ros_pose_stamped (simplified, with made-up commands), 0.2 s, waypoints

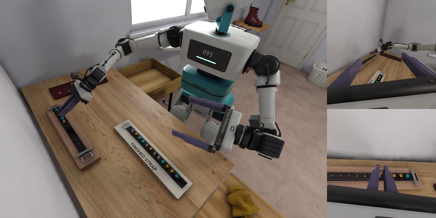R 672 -446 96, 75 -25 -61, -31 -95 1, 12. L 489 99 303, 16 -98 -7, -93 -17 33, 128. Base. Camera 862 252 692, -62 -39 -68, -60 80 8
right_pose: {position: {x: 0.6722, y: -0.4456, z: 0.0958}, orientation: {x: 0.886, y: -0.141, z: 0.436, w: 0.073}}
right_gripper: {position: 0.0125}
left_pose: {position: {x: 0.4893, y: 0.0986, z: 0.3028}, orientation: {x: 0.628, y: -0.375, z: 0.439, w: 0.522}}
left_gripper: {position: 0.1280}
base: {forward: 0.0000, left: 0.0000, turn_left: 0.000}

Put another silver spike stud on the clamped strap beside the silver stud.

right_pose: {position: {x: 0.6825, y: -0.4211, z: 0.0838}, orientation: {x: 0.888, y: -0.124, z: 0.438, w: 0.060}}
right_gripper: {position: 0.0000}
left_pose: {position: {x: 0.4892, y: 0.0987, z: 0.3030}, orientation: {x: 0.628, y: -0.375, z: 0.439, w: 0.522}}
